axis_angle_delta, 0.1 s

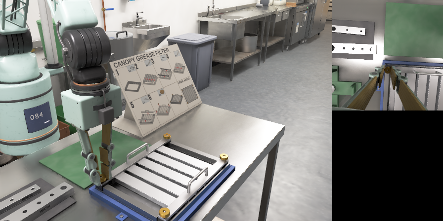R 807 -212 938, 0 0 -100, 8 100 0, 24. Base. Camera 1357 -640 1422, -56 73 -41, 79 61 0

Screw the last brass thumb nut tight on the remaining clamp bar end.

position: 0.0 0.0 0.2; rotation: 0.00 0.00 1.00 0.5; gripper: 3.4
base: 0.0 0.0 0.0
